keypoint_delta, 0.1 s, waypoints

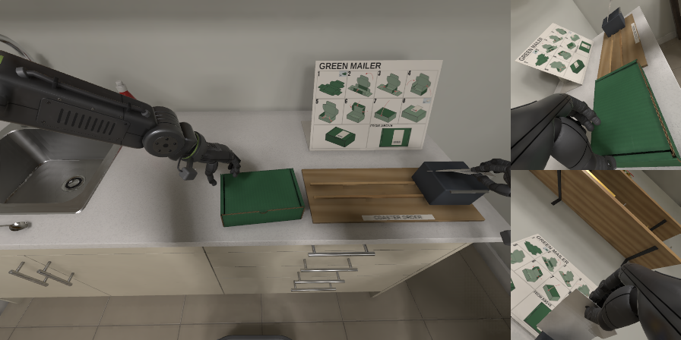R 529 377 335, -7 54 84, -6 -84 54, 0, tips 13 35 104, 18 44 105, 3 45 105, -10 42 102, -23 41 92. L -79 411 349, 0 100 0, -83 0 -56, 44, tips 12 -11 104, 18 -68 105, 3 -67 105, -10 -68 102, -23 -70 92. Base. Head 0 48. Camera 1448, 0 74 67, 100 0 0

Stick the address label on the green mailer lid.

R468460534488522480485525484t500505498i499497498m500498499r500500500l500500500 L501501502495500497503500502t500500500i500500500m500500500r500500500l500500500 B501499500
